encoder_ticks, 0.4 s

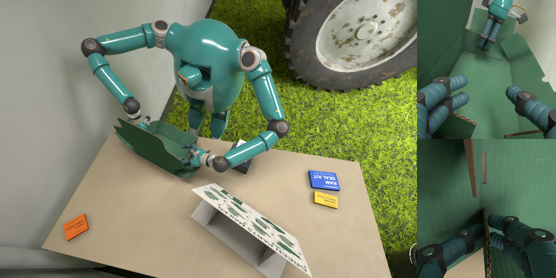R joints 91 58 -104 111 72 -52 -10, 442 -168 42, 19 7 -98, 1 100 7, 2, tips 0 -11 145, 12 9 147, -12 8 146. L joints 42 51 -47 89 130 -54 16, 435 70 98, -5 -93 -35, -99 -2 17, 44, tips 0 32 145, 12 -30 147, -12 -28 146. Torso joints 483. Base. Camera 787 402 898, -50 -25 -83, -44 90 0
3084,2703,862,3309,2868,1459,1938,2,0,-11,145,12,9,147,-12,8,146,2530,2628,1513,3065,3529,1439,2227,44,0,32,145,12,-30,147,-12,-28,146,483,0,0,2048

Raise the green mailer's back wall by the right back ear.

3148,2784,901,3400,2954,1404,1921,22,0,-22,145,12,21,147,-12,20,146,2531,2623,1509,3056,3531,1433,2229,46,0,32,146,12,-30,147,-12,-34,147,483,0,0,2048
